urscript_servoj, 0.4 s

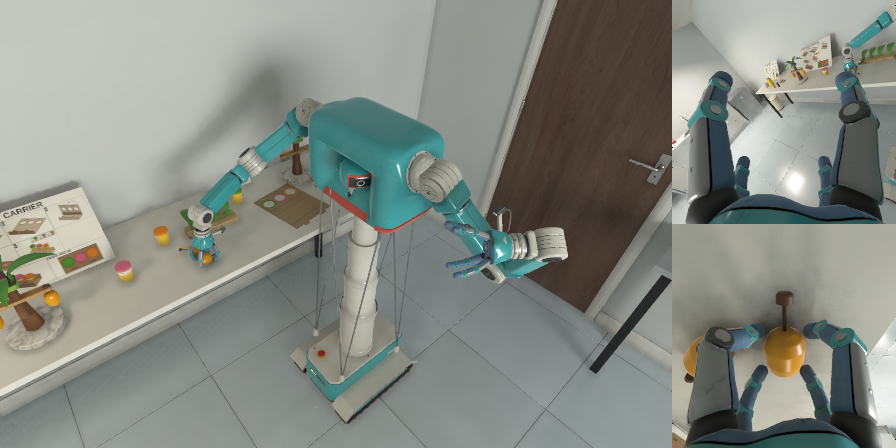R joints 32 37 -40 59 50 -65 -33, 499 -389 23, 12 0 -99, 64 76 8, 59, tips 0 -36 123, 36 0 124, 0 36 123, -37 0 123. L joints -19 35 80 124 -48 95 -110, 188 468 522, 72 -69 -14, -66 -73 21, 126, tips 0 73 123, 73 0 123, 0 -73 123, -73 0 123. Torso joints 625. Base. Camera 857 813 1163, -51 -58 -64, -77 64 2
servoj([0.5596, 0.6545, -0.6940, 1.0323, 0.8798, -1.1408, -0.5841]) # right
rq_move(135) # right
set_thumb([0.000, -0.036, 0.123]) # right
set_index([0.036, 0.000, 0.124]) # right
set_middle([0.000, 0.036, 0.123]) # right
set_ring([-0.037, 0.000, 0.123]) # right
servoj([-0.3319, 0.6142, 1.3930, 2.1676, -0.8404, 1.6542, -1.9279]) # left
rq_move(0) # left
set_thumb([0.000, 0.073, 0.123]) # left
set_index([0.073, 0.000, 0.123]) # left
set_middle([0.000, -0.073, 0.123]) # left
set_ring([-0.073, 0.000, 0.123]) # left
set_torso([0.625])
set_base([0.000, 0.000, 0.0000])

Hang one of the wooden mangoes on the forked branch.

rq_move(162) # right
set_thumb([0.000, -0.029, 0.123]) # right
set_index([0.027, 0.000, 0.124]) # right
set_middle([0.000, 0.029, 0.123]) # right
set_ring([-0.029, 0.000, 0.123]) # right
set_base([0.000, 0.000, 0.0003])
